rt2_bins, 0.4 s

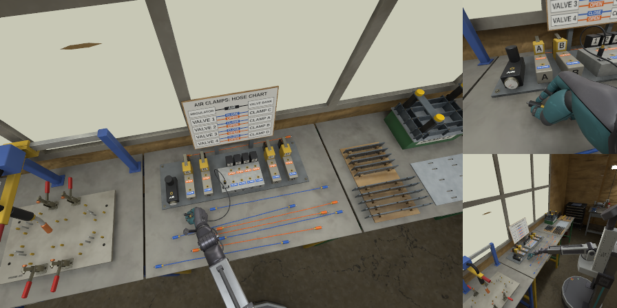R 796 286 25, 26 63 -73, 92 -40 -1, 0, tips 17 38 122, 16 61 122, 7 32 70, -8 28 65, -17 31 57. Base. Camera 493 103 1165, 47 -7 -88, -19 -98 -2

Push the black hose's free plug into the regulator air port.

0 128 130 159 89 122 151 254 129 125 129 128 131 129 128 128 130 127 128 128 129 128 130 128 128 128
